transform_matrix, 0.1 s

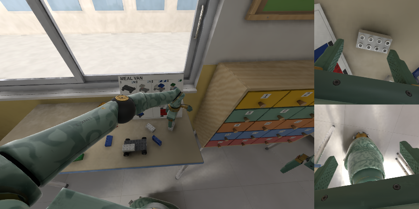R 295 -441 201, -16 1 -99, -76 -64 12, 110. L 575 1 51, 0 -1 -100, -98 22 0, 77. Base. Camera 161 16 614, 68 14 -72, 20 -98 0
right matrix: 0.629 -0.762 -0.156 0.295 -0.771 -0.637 0.006 -0.441 -0.104 0.116 -0.988 0.201; gripper: 0.110
left matrix: -0.216 -0.976 -0.004 0.575 -0.976 0.216 -0.010 0.001 0.010 0.002 -1.000 0.051; gripper: 0.077
base: 0.000 0.000 0.000

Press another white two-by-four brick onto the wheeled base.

right matrix: 0.628 -0.762 -0.156 0.295 -0.771 -0.637 0.006 -0.440 -0.104 0.116 -0.988 0.201
left matrix: -0.218 -0.976 0.000 0.572 -0.976 0.218 -0.009 0.001 0.009 -0.002 -1.000 0.047
